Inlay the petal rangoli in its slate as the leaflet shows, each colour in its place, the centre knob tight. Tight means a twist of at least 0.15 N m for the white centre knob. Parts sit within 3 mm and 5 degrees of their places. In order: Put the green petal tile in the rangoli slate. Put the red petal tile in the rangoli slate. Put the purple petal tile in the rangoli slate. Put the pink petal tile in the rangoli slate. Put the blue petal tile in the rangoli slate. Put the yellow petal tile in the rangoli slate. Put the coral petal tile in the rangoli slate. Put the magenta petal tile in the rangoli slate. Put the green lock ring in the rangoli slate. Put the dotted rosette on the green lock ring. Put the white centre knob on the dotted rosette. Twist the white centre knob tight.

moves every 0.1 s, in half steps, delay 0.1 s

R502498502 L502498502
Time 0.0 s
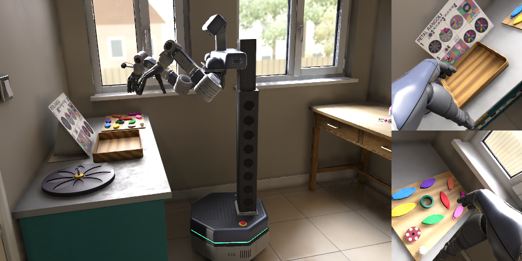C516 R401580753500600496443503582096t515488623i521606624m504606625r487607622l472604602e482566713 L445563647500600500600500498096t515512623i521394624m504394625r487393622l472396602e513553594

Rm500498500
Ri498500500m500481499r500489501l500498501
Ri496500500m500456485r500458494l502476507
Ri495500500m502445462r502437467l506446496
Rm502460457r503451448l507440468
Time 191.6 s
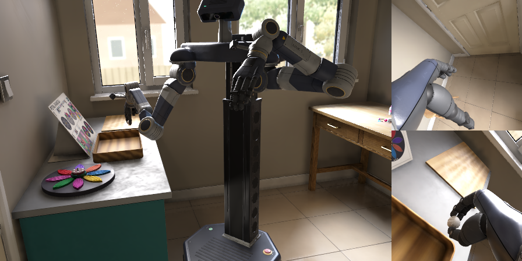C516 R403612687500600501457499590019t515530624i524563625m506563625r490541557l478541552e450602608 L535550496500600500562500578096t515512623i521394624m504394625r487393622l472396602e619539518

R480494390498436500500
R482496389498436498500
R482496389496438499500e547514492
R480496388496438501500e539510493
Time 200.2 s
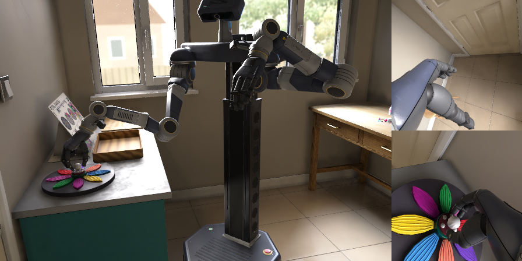C516 R378618549499600501431500427033t515523624i524571625m507571625r490540564l478540558e463595589 L535550496500600500562500578096t515512623i521394624m504394625r487393622l472396602e619539518

R498498502498398498500r500500502
R498498502500398498500l500499501
R501500504500398498500
R501500504500400498500
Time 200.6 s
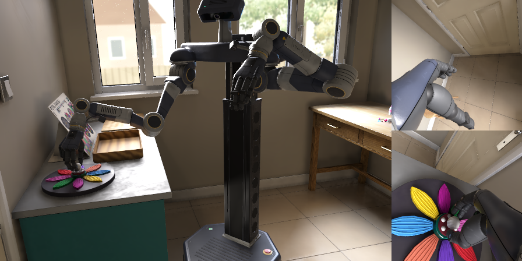C516 R378618549499600500501500400033t515523624i524571625m507571625r490540566l479539559e446587592 L535550496500600500562500578096t515512623i521394624m504394625r487393622l472396602e619539518

R501498504498416498500
R501496504498436498500t500504500i500497500m500497500
R502498504500464500500t500512500i500489500m500489500
Ri500489500
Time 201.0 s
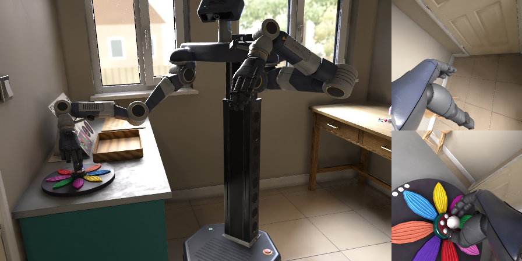C516 R378618549499600499548500412024t515528624i524567625m507567625r490540566l478539559e433577595 L535550496500600500562500578096t515512623i521394624m504394625r487393622l472396602e619539518

Rt500504500i500495500m500496500
Rt501504498i499501499m500501499r500500499
Rt501510496i498499498m499499498r500500497l501500497
Rt502513495i499497498m499497497
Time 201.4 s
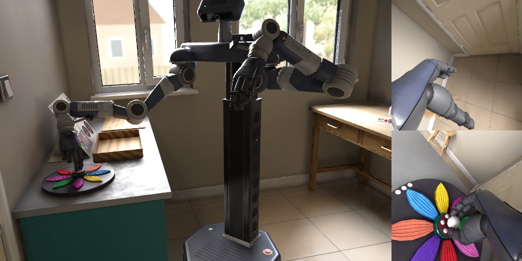C516 R378618549499600500548500412020t515530624i524565625m506565625r490540565l479539559e433577595 L535550496500600500562500578096t515512623i521394624m504394625r487393622l472396602e619539518

R502498502500504500500i499495499m500496498r500500497
R502496500500526500500t502512497i499493499m500494499r500500497l501501497e523516487
R502496500500552500500
R502496500500576500500t501512497r500500497
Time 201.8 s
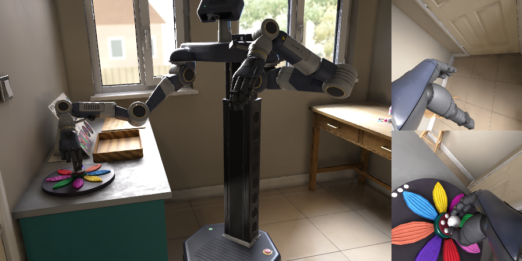C516 R378618549500600500530500405019t515530624i524564625m506564625r490540561l479540555e438581593 L535550497500600500562500578096t515512623i521394624m504394625r487393622l472396602e619539518

R502498500500592500500m500495498r500501497l500500498
R502498502500600500500t501514496l500500498
R500498502500602500500e585542485
R500498500500602500500r500501498l500501499
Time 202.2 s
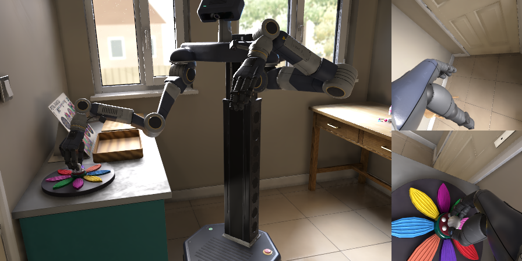C516 R378618549500600500459500409019t514530624i523564625m506564625r490541558l479540553e456593590 L535550496500600500562500578096t515512623i521394624m504394625r487393622l472396602e619539518

R500498500500602500500
R500498500500602502500
R500498500502602502500t503513496r499501499l500501499
R498498502502604500500
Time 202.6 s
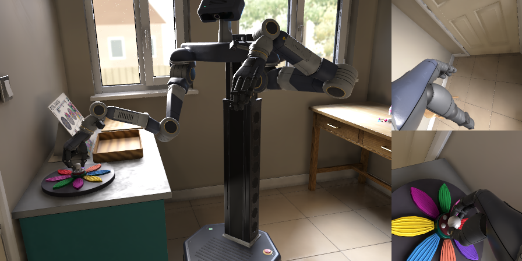C516 R378618549500600500407500462019t514530624i523564625m506564625r490542557l478541552e468596587 L535550496500600500562500578096t515512623i521394624m504394625r487393622l472396602e619539518

R498498502500604500500
R498498500500602502500
R498498502502602502500
R498498502502602500500
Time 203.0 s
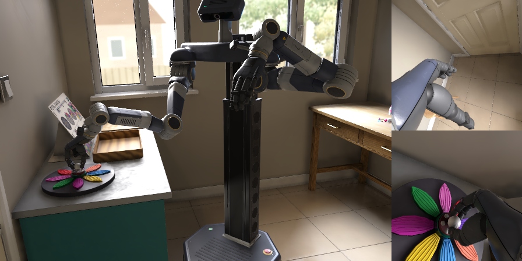C516 R378619549501600500407501537019t514530624i523564625m506564625r490542556l478542551e468588580 L536550496500600500562500578096t515512623i521394624m504394625r487393622l472396602e619539518

R498498502502600500500
R498498502502586500500
R499498504500566500500t502510498i500496499m500496499
R499496504500538500500t501503500i500499500m500499500
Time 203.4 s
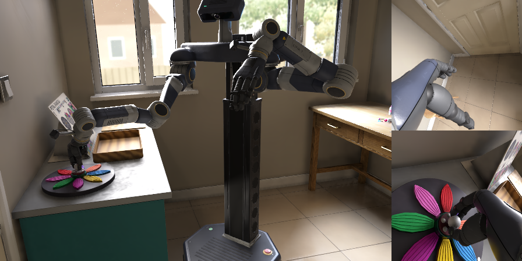C516 R378619549500600500447500585019t514530624i524564625m506564625r490542556l478542551e454572575 L535550496500600500562500578096t515512623i521394624m504394625r487393622l472396602e619539518

R499496504500510500500t500499500i500501500m500501500
R499498504500476500500t501498500i499502500m500502500
R501498504500448500500t501497500i500504500m500503500e555550501
R502500504500424500500t501497500i500505500m500504500
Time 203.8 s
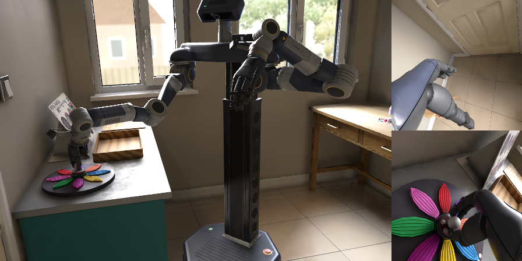C516 R378618549500600500436500577024t514527624i523566625m506566625r490542556l478542551e459576575 L535550496500600500562500578096t515512623i521394624m504394625r487393622l472396602e619539518

R501500504500408500500t501496500i500505500m500504500r500499502l501498502
R501498504500400500500i500503500r500498506l501497503
R501498504500398500500r500500505l500499504
R499500504500398502500r500500503l500499503
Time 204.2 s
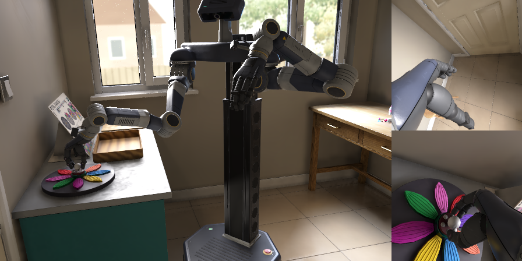C516 R378618549501600500401501515032t515523624i523571625m506570625r490541561l479539554e470590582 L536550496500600500562500578096t515512623i521394624m504394625r487393622l472396602e619539518

R498500502500398502500r500500502
R501498504500400500500r500500502l500500502e482516520
R501498504500400500500r500500502l501500502
R498500502498398500500r500500502
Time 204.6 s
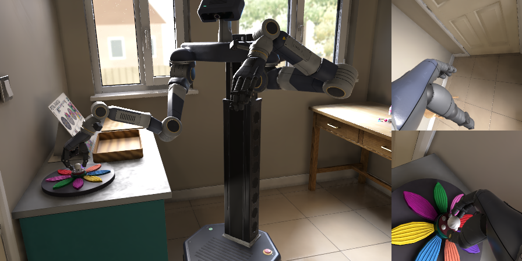C516 R378618549499600501418500443032t515523624i524571625m506570625r490541563l478539557e467595587 L535550496500600500562500578096t515512623i521394624m504394625r487393622l472396602e619539518

R500502502498398498500r500500502l501500502
R500500502500398498500
R500498502500398498500r500499501e416456507
R501498504498398498500l500500501
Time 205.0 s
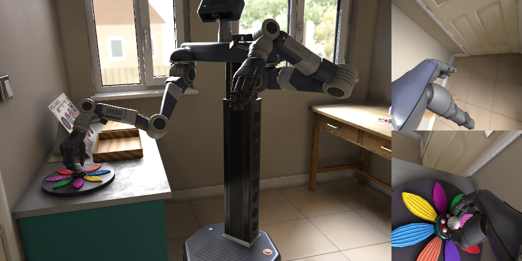C516 R378618549499600501480500402032t515523624i524571625m506570625r490541566l479539559e451590590 L535550496500600500562500578096t515512623i521394624m504394625r487393622l472396602e619539518

R501498504498400498500
R501498504500414498500
R501498506500434500500t500504500i500496500m500496500
R501498506500464500500t500512500i500488500m500488500
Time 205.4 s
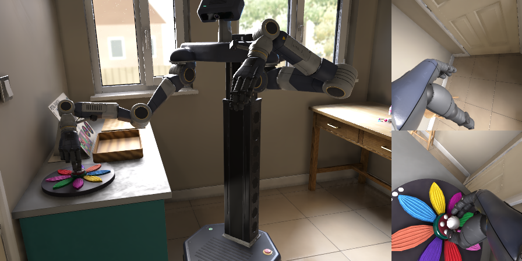C516 R378618549499600499543500410031t515524624i524570626m506570625r490540566l479539560e435578594 L535550496500600500562500578096t515512623i521394624m504394625r487393622l472396602e619539518

Ri500488500
R502498502t500501500i500499500m500500499
Rt501505498i499498498m500500498r500500499l500500499
Rt502511496i499496497m500497497r500500497l501500497
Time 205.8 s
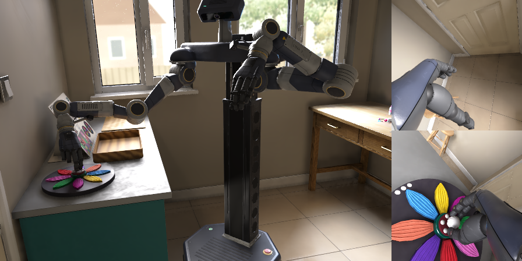C516 R378618549500600500547500412021t515529625i524564626m506565625r490540566l479539559e433576594 L535550496500600500562500578096t515512623i521394624m504394625r487393622l472396602e619539518

Rt502513496i499494498m500495498
Rt502513496i499493498m500493498r500500497l501501497
Rr500500497l501500497
R502496502l500500498
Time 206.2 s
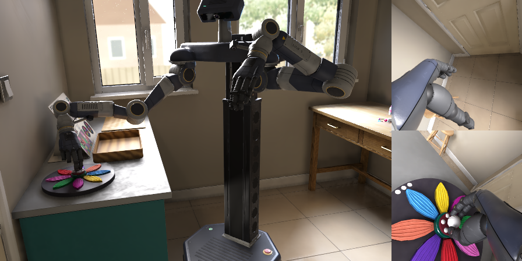C516 R378618549500600500547500412019t515530624i524564625m506564625r490540562l479540555e433576594 L535550496500600500562500578096t515512623i521394624m504394625r487393622l472396602e619539518

R504494501i499493498r500500497l500500498
hold
Rr500501497l500501498
hold
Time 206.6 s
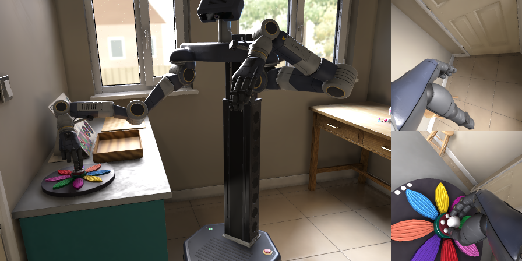C516 R378618549500600500547500412019t515530624i524564625m506563625r490540559l479540553e434577594 L535550496500600500562500578096t515512623i521394624m504394625r487393622l472396602e619539518

hold
R502496502500526500500r500501499l500501499
R502496502500554500500
R502496502500576500500e570552479
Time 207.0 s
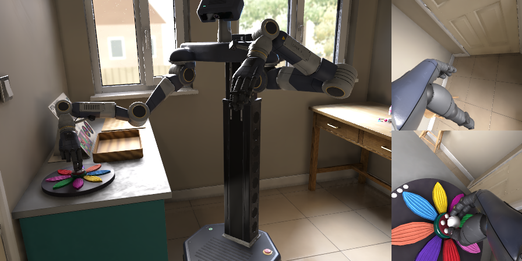C516 R378618549500600500529500404019t515530624i524564625m506563625r490541557l478541552e439582593 L535550496500600500562500578096t515512623i521394624m504394625r487393622l472396602e619539518

R502496502500592500500t502513496r500501499l500501499
R502496500500600500500
R502496500500602500500
R502496500500602500500e579530486
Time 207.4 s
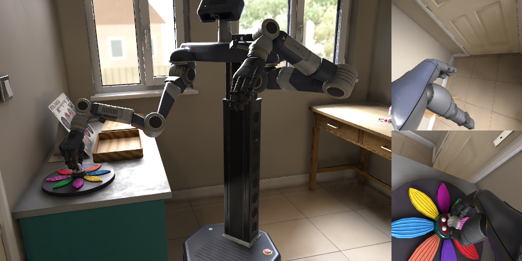C516 R378618549500600500458500409019t514530624i524564625m506563625r490542556l478542551e456593590 L535550496500600500562500578096t515512623i521394624m504394625r487393622l472396602e619539518

R502496500500602500500
R502496500500602502500
R500496500502602502500
R500496500502602500500
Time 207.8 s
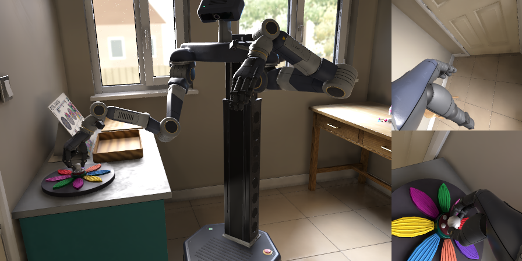C516 R378619549501600500407500464018t514530624i524564625m506563625r490542556l478542551e469595586 L535550496500600500562500578096t515512623i521394624m504394625r487393622l472396602e619539518

R500496500502602500500
R500496500502602502500
R500496500502602502500
R498496502502602500500
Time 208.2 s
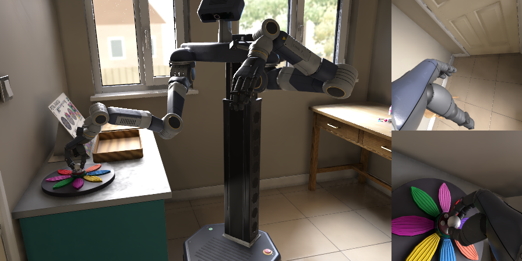C516 R379619549501600500408501539018t514530624i524564625m506563625r490542556l478542551e468587579 L535550496500600500562500578096t515512623i521394624m504394625r487393622l472396602e619539518

R498496502502598500500
R498496502502584500500t503513496r499501499
R498496502502566500500t503510498i499495499m500496499
R499494504500538500500t501503500i500498500m500499500r500500501
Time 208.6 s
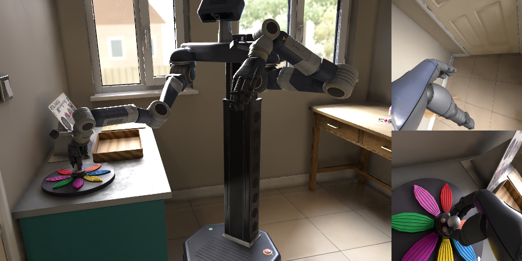C516 R378619549501600500449500586019t514530624i524564625m506564625r490543556l478542551e454571575 L535550496500600500562500578096t515512623i521394624m504394625r487393622l472396602e619539518

R499494504500508500500t500499500i500501500m500501500r501499501
R501496504500476500500t500498500i500502500m500502500
R500498502500448500500t500498500i500504500m500503500e554548499
R500500502500424500500t500497500i500505500m500504500
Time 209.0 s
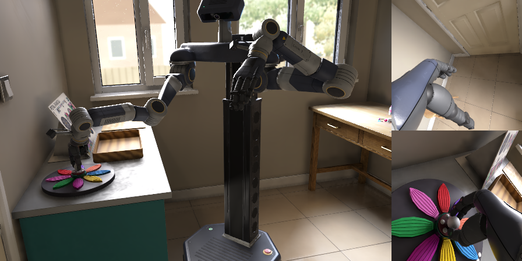C516 R378618549501600500437501578024t514527624i524566625m506566625r491542557l478542551e459575575 L535550496500600500562500578096t515512623i521394624m504394625r487393622l472396602e619539518

R501500504500408500500t501496500i500504500m500504500r500498503l500498503
R501498504500400500500m500503500r499499506l500499503
R501498504500398502500i499501500m500502500l501498506
R501498504500398502500t500499500i499501500r500500503l501500503
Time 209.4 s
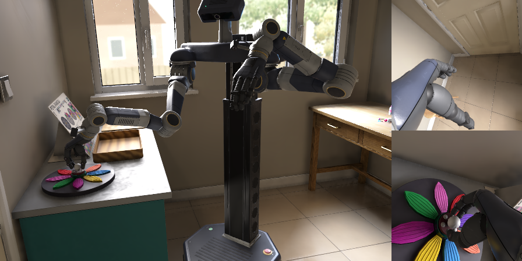C516 R378618549501600500401501516031t515524624i524570625m506570625r490540562l478540555e471590581 L536550496500600500562500578096t515512623i521394624m504394625r487393622l472396602e619539518

R499500504500398500500r500500502l500500503
R499500504500400500500r500500502l500500502
R499500504498400500500r500500502
R501500504498398500500r500500502e449494513
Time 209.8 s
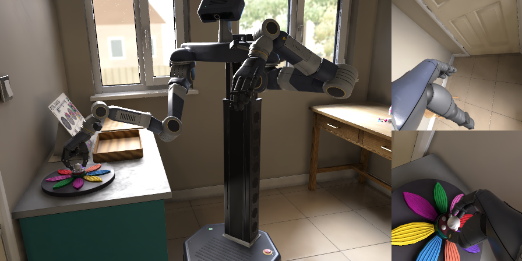C516 R378618549500600501417500444032t515523624i523571625m506571625r490540564l478540558e467595587 L535550496500600500562500578096t515512623i521394624m504394625r487393622l472396602e619539518

R500500502498398500500r500500502l500500501
R500498502500398498500
R501500504500398498500
R501500504500398498500l501499501e409448512
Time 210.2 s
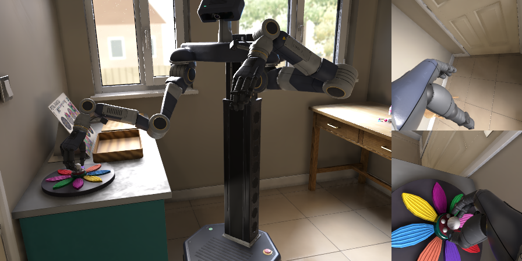C516 R378618549499600500480500402033t515523624i523571625m506571625r490540566l478540559e452590589 L535550496500600500562500578096t515512623i521394624m504394625r487393622l472396602e619539518

R501498504500400498500
R501496504498414498500
R501498506498436498500t500504500i500496500m500496500
R501498504500464500500t500512500i500488500m500488500
